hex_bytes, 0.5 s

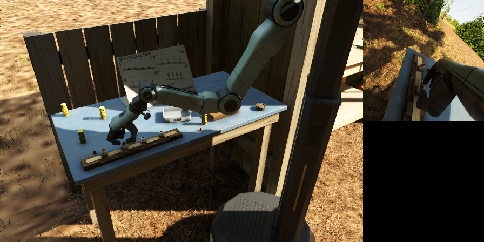R -267 752 1017, 0 100 1, -99 0 -16, 8, tips 22 37 129, 24 76 131, 8 52 89, -13 49 79. Base. Camera 1641, -1 53 85, 100 2 0

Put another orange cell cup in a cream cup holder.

8038097FD7E34E4749E408007ED80080080D800800800800800800800800800800
